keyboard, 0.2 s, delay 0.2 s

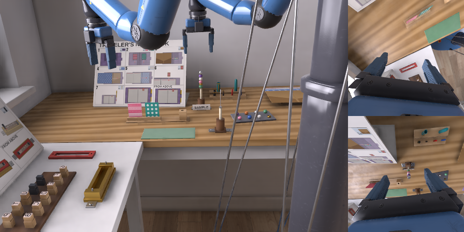R 86 253 1296, -1 100 1, 100 1 4, 94. L -258 238 1072, 0 100 1, 74 1 -68, 94. Base. Camera 495, -2 39 92, 100 5 0

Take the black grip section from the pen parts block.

B 3 0 0.3
